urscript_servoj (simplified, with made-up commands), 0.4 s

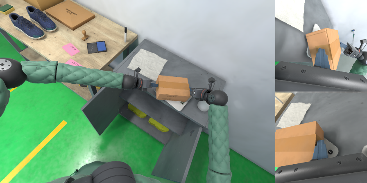R joints -42 43 66 116 78 -70 -3, 409 -826 983, 71 0 -71, -19 -96 -19, 0. L joints 90 -18 -109 84 48 -6 103, 498 -624 973, -11 -91 -40, -56 -28 78, 0. Torso joints 689. Camera 136 -289 1682, 43 -25 -87, -33 -94 11
right: servoj([-0.7394, 0.7444, 1.1487, 2.0310, 1.3529, -1.2281, -0.0585])
right: rq_move(255)
left: servoj([1.5633, -0.3112, -1.9006, 1.4649, 0.8441, -0.1127, 1.7972])
left: rq_move(255)
set_torso([0.689])

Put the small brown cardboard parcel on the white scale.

right: servoj([-0.7378, 0.7472, 1.1521, 2.0187, 1.3707, -1.2336, -0.0730])
left: servoj([1.5568, -0.3050, -1.8952, 1.4706, 0.8379, -0.1136, 1.7916])
